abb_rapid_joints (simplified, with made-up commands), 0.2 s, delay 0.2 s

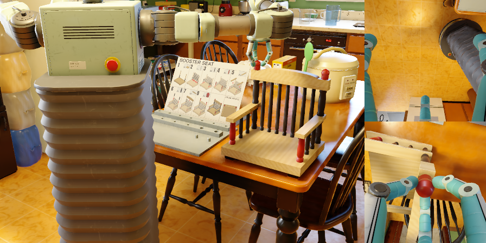R joints 80 85 -71 94 -133 123 -161, 379 -566 345, 0 0 -100, 61 -80 0, 26, tips 0 -21 147, 17 11 147, -19 10 147. L joints 114 43 -97 91 -114 122 -83, 511 253 464, 0 0 -100, 0 -100 0, 142, tips 0 82 147, 71 -41 147, -71 -41 147. Torso joints 471. Base. Camera -1219 -295 712, 93 2 -36, 2 -100 -2
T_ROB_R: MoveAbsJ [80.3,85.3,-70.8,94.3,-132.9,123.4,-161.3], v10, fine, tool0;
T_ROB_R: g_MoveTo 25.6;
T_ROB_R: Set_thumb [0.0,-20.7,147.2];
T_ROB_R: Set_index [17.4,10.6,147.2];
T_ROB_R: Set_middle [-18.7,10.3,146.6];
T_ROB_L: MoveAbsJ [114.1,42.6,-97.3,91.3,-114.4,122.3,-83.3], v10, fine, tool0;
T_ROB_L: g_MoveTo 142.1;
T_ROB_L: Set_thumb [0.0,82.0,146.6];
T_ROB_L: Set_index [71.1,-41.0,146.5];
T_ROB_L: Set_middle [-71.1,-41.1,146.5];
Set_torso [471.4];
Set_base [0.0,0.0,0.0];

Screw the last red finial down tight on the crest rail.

T_ROB_R: MoveAbsJ [79.2,85.3,-69.6,94.3,-133.0,123.6,-144.5], v30, fine, tool0;
T_ROB_R: g_MoveTo 8.7;
T_ROB_R: Set_thumb [0.0,-1.9,137.6];
T_ROB_R: Set_index [-5.3,-3.8,132.7];
T_ROB_R: Set_middle [3.9,-2.1,134.1];
Set_base [0.0,-0.1,0.0];
